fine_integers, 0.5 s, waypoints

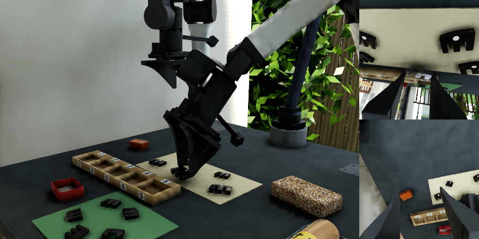R 258 -148 169, 1 0 -100, -7 100 0, 75. L 388 34 30, 62 -11 -77, 16 99 -1, 47. Camera 815 572 300, -58 -78 -24, -80 60 -1
25763,-14759,16870,-1069,31300,-30,7500,38848,3417,2972,1975,24499,-880,4672

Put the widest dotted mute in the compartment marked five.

25769,-14744,16872,-1082,31301,-33,7500,43490,3779,7602,-361,27094,-147,3672
